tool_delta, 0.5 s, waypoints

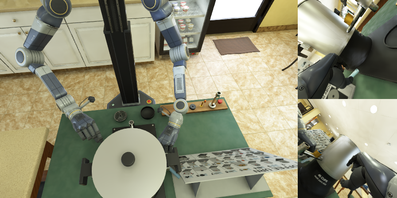R -219 622 242, 48 61 -63, 53 -77 -34, 30, tips 15 15 124, 15 78 125, 7 44 74, -10 40 66, -21 39 59. L 57 753 227, -3 84 -54, 61 44 66, 14, tips 15 -27 124, 15 -67 126, 6 -43 74, -10 -40 66, -21 -39 60. Base. Camera 807, -1 81 59, 100 2 0

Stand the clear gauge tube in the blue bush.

R500500500500500500499t500501500i500500500m500500500r500500500l500500499 L501495543500500499499t500500500i500500500m500500499r500500500l500500500 B500500500
